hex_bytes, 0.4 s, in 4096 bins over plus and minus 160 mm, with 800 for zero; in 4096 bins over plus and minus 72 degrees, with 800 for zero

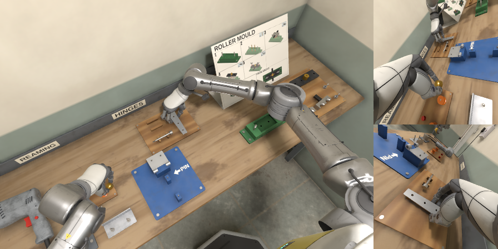R -41 907 566, -2 100 0, -85 -2 -52, 27, tips 15 28 134, 26 71 135, 7 72 135, -11 45 62. L -250 797 227, 0 100 0, -22 0 -97, 7, tips 16 -35 135, 16 -68 136, 7 -48 73, -11 -45 64. Camera 935, 1 86 50, 100 -2 0

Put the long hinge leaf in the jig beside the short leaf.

8278245C3800800800E1B8008008008008008008008008008008077F4800800800800800800FFF800800800800800800800800800800800800
